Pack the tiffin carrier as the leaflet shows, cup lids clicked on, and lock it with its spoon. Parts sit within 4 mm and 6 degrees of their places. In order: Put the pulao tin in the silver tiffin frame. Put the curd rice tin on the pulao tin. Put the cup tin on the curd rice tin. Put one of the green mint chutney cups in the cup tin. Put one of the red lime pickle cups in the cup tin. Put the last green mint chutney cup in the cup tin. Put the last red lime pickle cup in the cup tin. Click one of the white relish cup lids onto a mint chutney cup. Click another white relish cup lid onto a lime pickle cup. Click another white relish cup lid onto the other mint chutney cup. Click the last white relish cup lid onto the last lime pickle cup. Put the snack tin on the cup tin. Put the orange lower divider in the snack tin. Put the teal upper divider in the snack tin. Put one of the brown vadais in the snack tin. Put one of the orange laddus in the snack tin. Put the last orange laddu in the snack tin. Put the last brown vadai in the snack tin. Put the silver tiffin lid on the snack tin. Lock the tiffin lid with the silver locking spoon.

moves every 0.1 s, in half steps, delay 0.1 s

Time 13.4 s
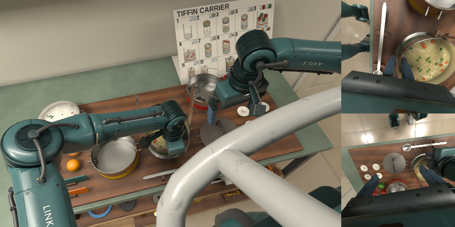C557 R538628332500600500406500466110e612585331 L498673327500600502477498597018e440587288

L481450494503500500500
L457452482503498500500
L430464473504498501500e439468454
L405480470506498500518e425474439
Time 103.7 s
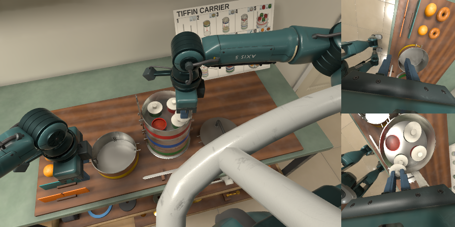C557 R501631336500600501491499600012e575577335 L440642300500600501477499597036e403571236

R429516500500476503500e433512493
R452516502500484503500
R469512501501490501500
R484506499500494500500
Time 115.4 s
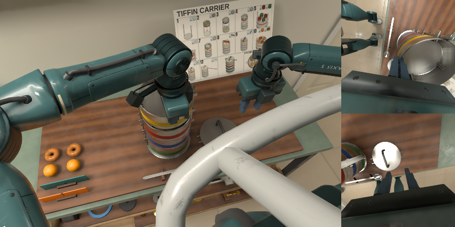C557 R557643347499600501597500524036e628583322 L498626327501600500475500597003e440560280

L501516499e501500501
L500510500
L500502500
hold
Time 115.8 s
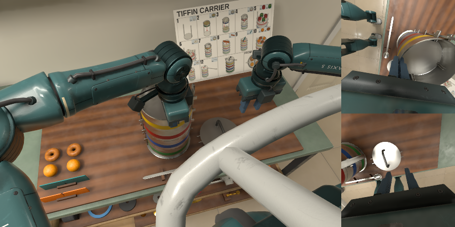C557 R557643347499600501597500524036e628583322 L498629327500600501475499597003e441560280

hold
L500502500500500500515
hold
hold
hold
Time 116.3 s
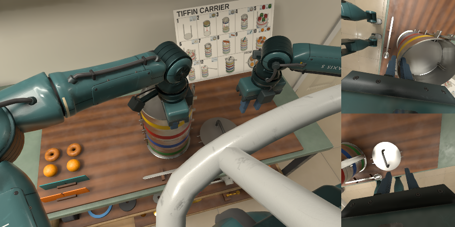C557 R557643347499600501597500524036e628583322 L498629327500600501475499597018e441560280

L500486500
L497464500
L483452492
L457454479
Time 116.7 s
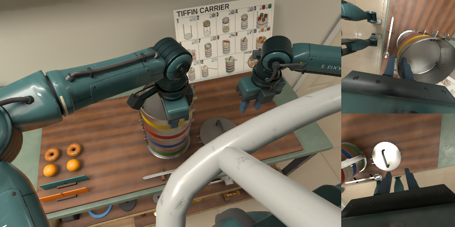C557 R557643347499600501597500524036e628583322 L498624327500600501474499597018e439558278

L429472467e443486450
L409500460e428498439
L402526456500500500508e422514437
L404546460e427528441
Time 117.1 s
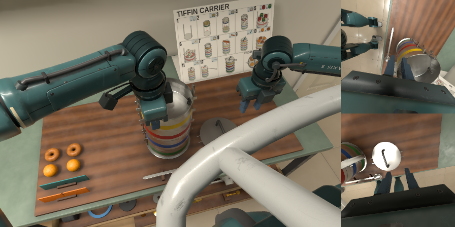C557 R557643347499600501597500524036e628583322 L482621319501600501474499597018e425558266

L407560463e433536443
L408568464499502501500e438540443
L409568465e445542444
L411568467e451544441
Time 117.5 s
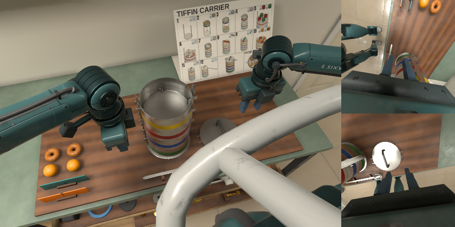C557 R557643347499600501597500524036e628583322 L461634311500600501475499597026e411566253

L411570467e457544441
L411570467e462546441
L409570465500502500500e468546440
L411570467e471552437
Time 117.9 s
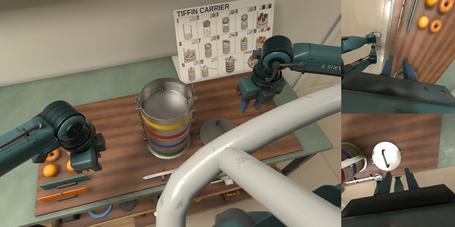C557 R557643347499600501597500524036e628583322 L442649304500600501475499597026e403576240

L412568468e476552440
L417564469e484546450
L424558473
L438548478
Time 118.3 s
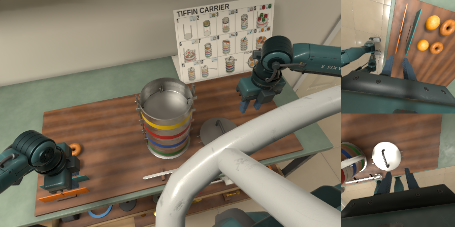C557 R557643347499600501597500524036e628583322 L423663297500600500476500597026e399586228

L453536483e496526478
L467524489e498518485
L480514492e498512487
L491506498
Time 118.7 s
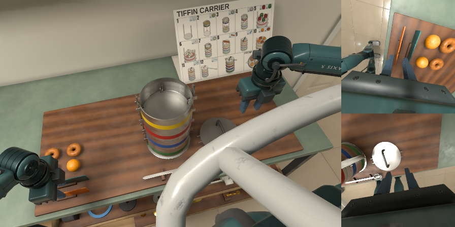C557 R557643347499600501597500524036e628583322 L414671294500600500476500597026e398590224

hold
hold
hold
hold
L500518500500502500500
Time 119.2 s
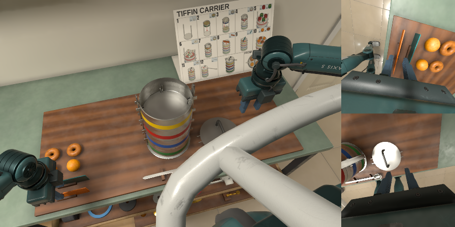C557 R557643347499600501597500524036e628583322 L413671293500600501476499597026e398590224

L499536499500502500494
L499540499
L500532500500500500476
L500518500
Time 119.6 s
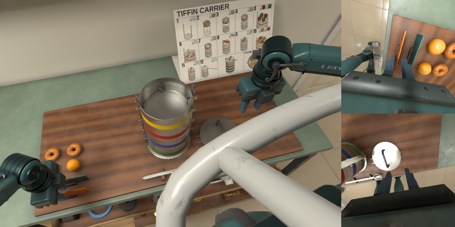C557 R557643347499600501597500524036e628583322 L413678293500600500477500597015e398592226

hold
hold
L500496500
L500484500
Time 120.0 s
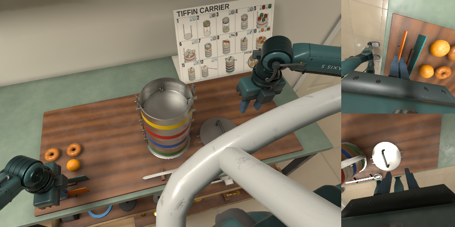C557 R557643347499600501597500524036e628583322 L413679293500600500477500597001e398592226

L501468501
L509454505
L520442511
L540428521e504472517
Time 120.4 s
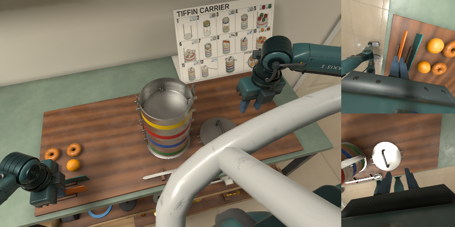C557 R557643347499600501597500524036e628583322 L414672294500600501477499597001e398590225

L556416530
L568412538
L575414542
L578416545
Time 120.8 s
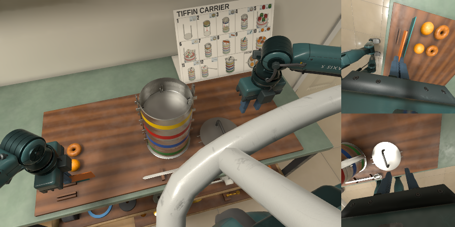C557 R557643347499600501597500524036e628583322 L427654301500600501477499597001e400583234

L580418544e527452568
L580418544
L578418545500500500500
L580418546
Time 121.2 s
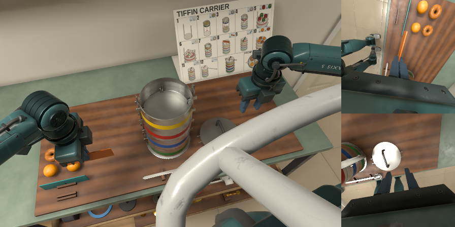C557 R557643347499600501597500524036e628583322 L444635310500600501477499597001e406573248

L581420545e551452566
L583422546e558450564
L583426549e563456564
L589436555500498500500e573464568
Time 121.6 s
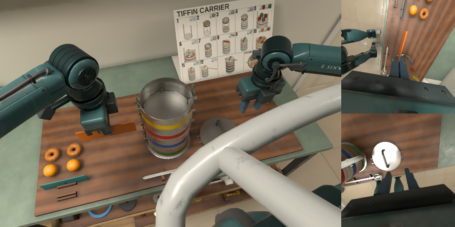C557 R557643347499600501597500524036e628583322 L462618320500600500477500597001e418563262

L593450559e581472569
L596464561e588480567
L592474563e589488563
L576486559e581500553
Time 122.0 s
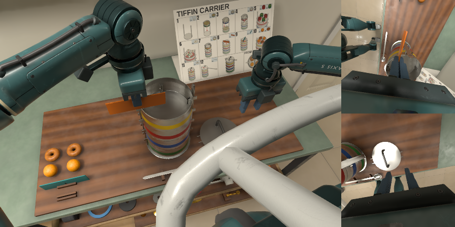C557 R557643347499600501597500524036e628583322 L482608333500600500476500597001e437558277

L556496554e570506543
L536502544e549508529
L520504529e532506519
L509504514501502499500
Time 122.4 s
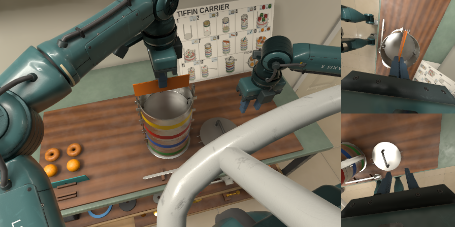C557 R557643348499600501597500524036e628583322 L493607344500600500476500597001e449559284

L503502506
hold
hold
hold
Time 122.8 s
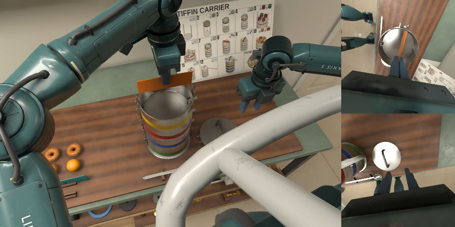C557 R557643347499600501597500524036e628583322 L494607345501600500477500597001e449560284

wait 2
L499512499
L498526496501498501500
L500536497
L500540500500500500500
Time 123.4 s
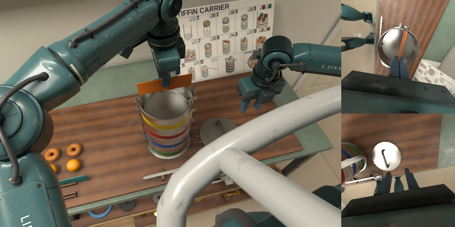C557 R557643347499600501597500524036e628583322 L494611344500600501476499597001e448561284

L500542500
L500540500
L500534500
L500530500e497508503
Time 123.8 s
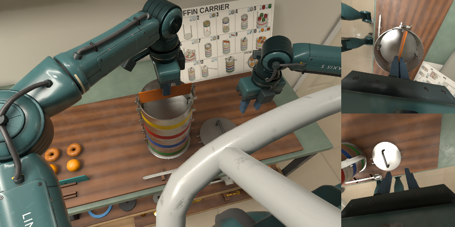C557 R557643347499600501597500524036e628583322 L494620344500600501476499597001e446565286

L500522500e499502501
L500516500
L500508500
hold
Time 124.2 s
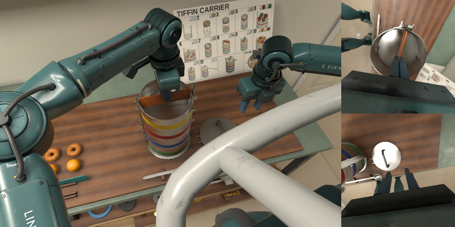C557 R558643347499600501597500524036e628583322 L494623344500600501476499597001e446566286

L500506500
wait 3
L500504500
L501504499499498499500
hold
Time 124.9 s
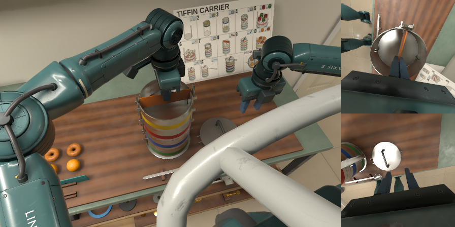C557 R558643347499600501597500524036e628583322 L494623344499600501476499597001e447566286

hold
L500504500
hold
L499506501
hold
L500508500
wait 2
L500508500
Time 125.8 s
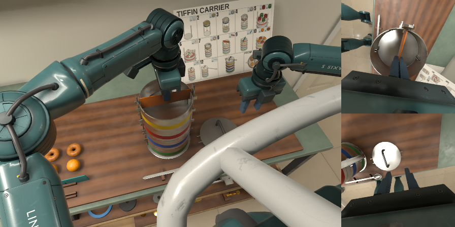C557 R558643347499600501597500524036e628583322 L494623344498600500476499597001e447566286

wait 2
L500504500501500496500
L501502499
L501502499500500494500
hold
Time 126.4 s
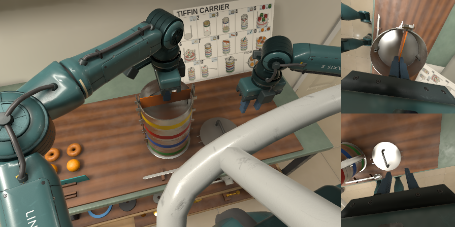C557 R557643347499600501597500524036e628583322 L494623344499600501476499597001e446566286

hold
L501504501
hold
L501506501
hold
L500508500
hold
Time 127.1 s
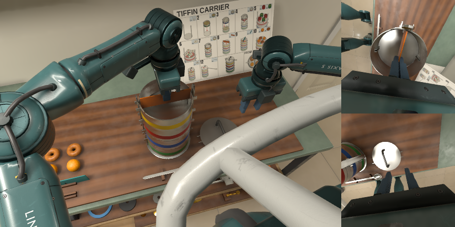C557 R558643347499600501597500524036e628583322 L494623344499600500476499597001e446566286

hold
hold
L501506499
L501504499
L501504499500500497500
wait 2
L500504500
L500506503
hold
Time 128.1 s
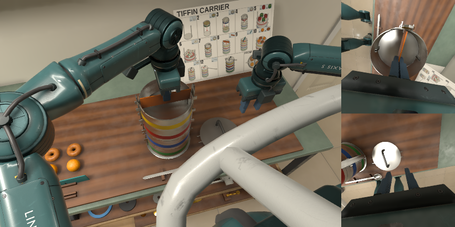C557 R558643347499600501597500524036e628583322 L494623344499600500476499597001e446566286

hold
L500508500
hold
L500508500
L500508500
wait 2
L500504500
L499502501501500496500
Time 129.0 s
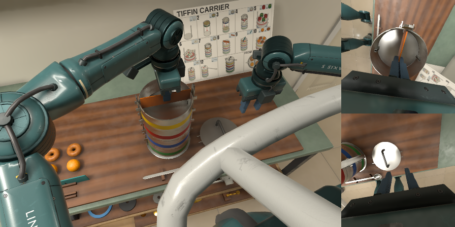C557 R558643347499600501597500524036e628583322 L494624344499600500476499597001e446566286

L500502503
hold
hold
L501504499
hold
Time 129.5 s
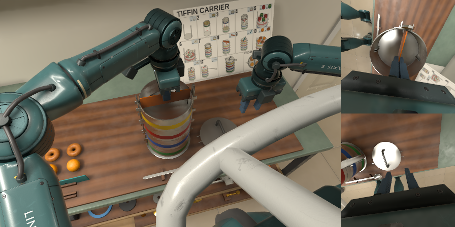C557 R557643347499600501597500524036e628583322 L494623344500600501476499597001e446566286

L501504496
L501506499
L500508500
hold
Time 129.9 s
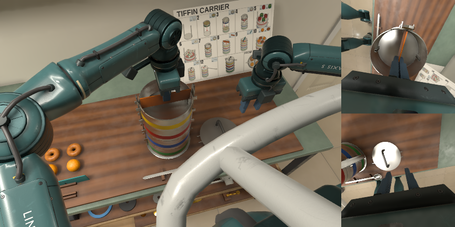C557 R558643347499600501597500524036e628583322 L494623344500600501476499597001e446566286

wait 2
L501506501
L500504503
hold
L500504503
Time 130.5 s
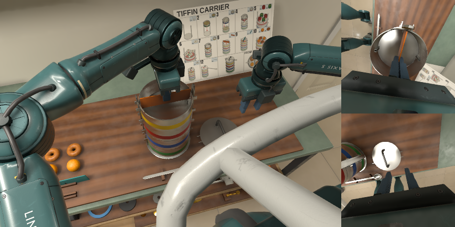C557 R558643347499600501597500524036e628583322 L494623344500600501476499597001e446566286

hold
L501504499
hold
L503506497
L501508499
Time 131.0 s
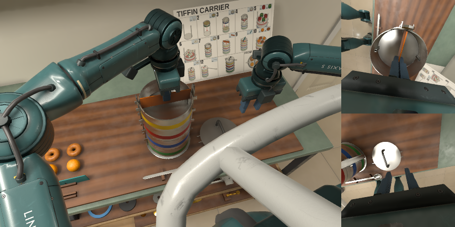C557 R557643347499600501597500524036e628583322 L494623344500600501476499597001e446566286

L500508500
hold
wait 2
L500504500499500499500
L499500501
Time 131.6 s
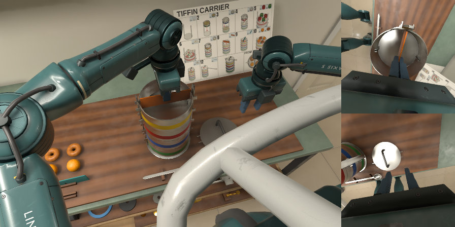C557 R558643347499600501597500524036e628583322 L494624344499600501476499597001e446566286

L499500501499502499500
hold
hold
L501500501501500499500
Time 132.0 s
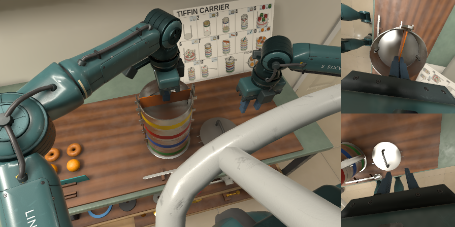C557 R557643347499600501597500524036e628583322 L493624344500600500477500597001e446567286

L500502500
L500504500501500499500
hold
hold
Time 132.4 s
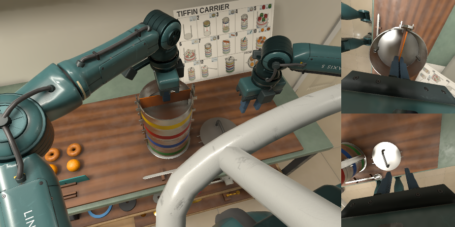C557 R557643347499600501597500524036e628583322 L494624345501600501477499597001e445567286

hold
L500508500500500497500
L500518500
L500524500e497506500
L500526500e497508500
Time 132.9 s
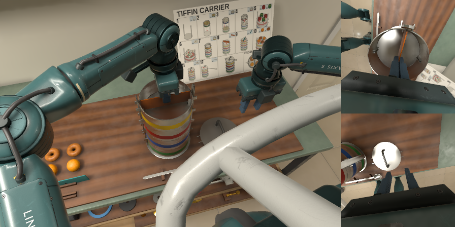C557 R557643347499600501597500524036e628583322 L494627345502600501477500597001e445568286

L501522499e497508500
L500518500e497506500
L500510500
hold
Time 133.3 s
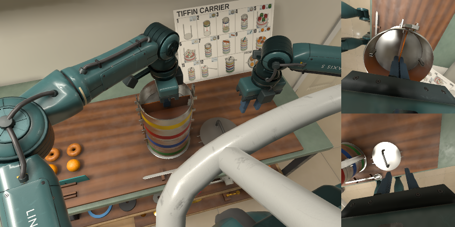C557 R557643347499600501597500524036e628583322 L494631345502600501477499597001e444570287

hold
L500502500500500500513
hold
hold
hold
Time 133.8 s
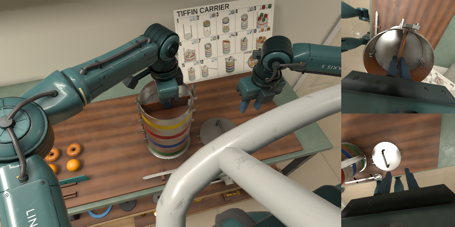C557 R557643347499600501597500524036e628583322 L494631345502600501477499597014e444570287

L500496500
L499480499
L495460493
L478450474
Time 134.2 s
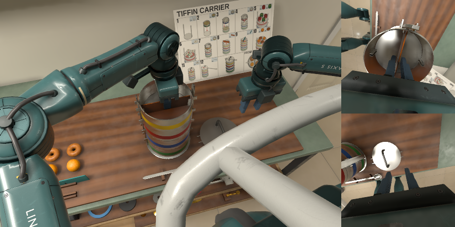C557 R557643348499600501597500524036e628583322 L493628344502600501477499597014e444568286

L458450451
L438462432e431468442
L423480421499500501512
L412508427
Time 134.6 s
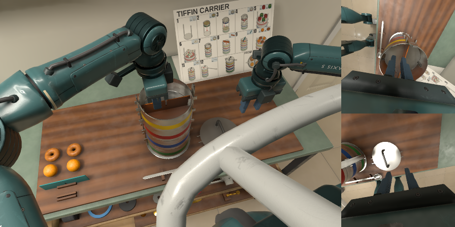C557 R557643347499600501597500524036e628583322 L483619333502600502477499597014e430562274

L406532440
L405554453e431530439
L408568461e441534443
L414574467499500501500e450538448
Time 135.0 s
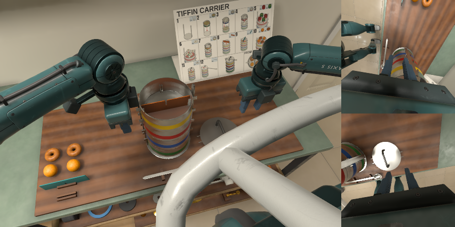C557 R557643347499600501597500524036e628583322 L464627321501600501477499597026e414568260

L414576469e455540448
L413578471499500501500e460542449
L413578471e464542448
L413578471e470540450
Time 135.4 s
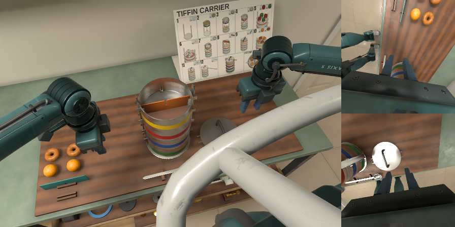C557 R557643347499600501597500524036e628583322 L445644314501600500476500597026e405577249

L414578472e475538453
L417576472
L421570473
L433560479500500503500
